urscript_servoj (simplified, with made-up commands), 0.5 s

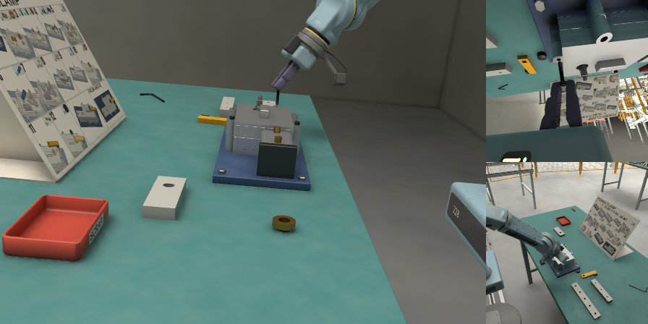R joints 71 33 47 117 3 16 -56, 524 -224 121, 56 14 -82, -21 98 3, 9. Torso joints 506. Base. Camera 571 902 317, 1 -95 -31, -100 -4 8
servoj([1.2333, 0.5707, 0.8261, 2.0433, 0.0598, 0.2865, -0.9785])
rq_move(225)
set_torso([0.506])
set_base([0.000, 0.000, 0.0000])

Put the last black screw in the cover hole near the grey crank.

servoj([1.2254, 0.5872, 0.8166, 2.0508, 0.0598, 0.2608, -0.9750])
rq_move(254)
set_base([0.000, 0.000, 0.0005])
